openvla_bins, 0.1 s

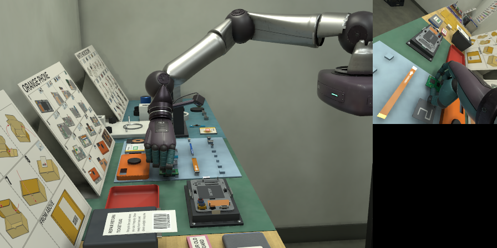R -45 125 1091, 2 97 25, 6 25 -97, 16, tips 17 25 107, 17 67 109, 7 44 68, -10 41 61, -22 40 55. Base. Camera 406, -2 -97 -25

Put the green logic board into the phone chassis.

129 123 127 128 128 128 33 128 128 128 128 128 128 128 128 128 128 128 128 128 128 128 128 128 128
